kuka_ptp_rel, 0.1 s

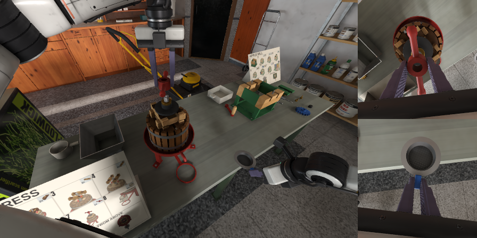R joints 73 61 -98 117 -123 54 36, 459 -216 104, 34 20 -92, 50 -87 0, 13. L joints 112 26 -95 66 -74 102 56, 551 182 402, 0 1 -100, 26 -97 -1, 44. Torso joints 393. Base. Head 15 44. Camera 150 21 636, 69 19 -70, 26 -97 0

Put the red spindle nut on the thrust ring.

R: GRIP(0.4)
L: PTP_REL {A1 -0.66, A2 0.42, A3 -0.19, A4 0.82, A5 -0.34, A6 -0.79, A7 0.26}
L: GRIP(33.5)
